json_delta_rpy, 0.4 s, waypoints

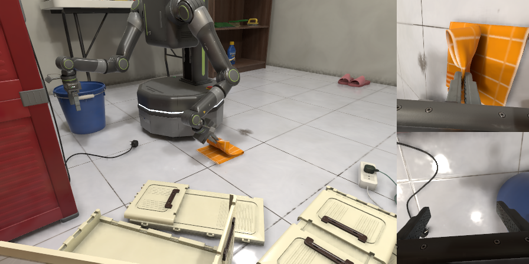R 581 -95 230, 0 0 -100, 0 -100 0, 110. L 92 428 80, -69 0 -73, 73 0 -69, 5. Camera 820 1244 634, -55 -72 -42, -79 61 -1

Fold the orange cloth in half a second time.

{"right": {"position": {"x": -0.4, "y": -0.2, "z": -0.1}, "rotation": {"roll": 0.1, "pitch": -0.1, "yaw": 0.0}}, "left": {"position": {"x": 18.9, "y": -0.2, "z": -34.7}, "rotation": {"roll": -0.1, "pitch": 3.2, "yaw": 0.1}, "grip": 0.00}}
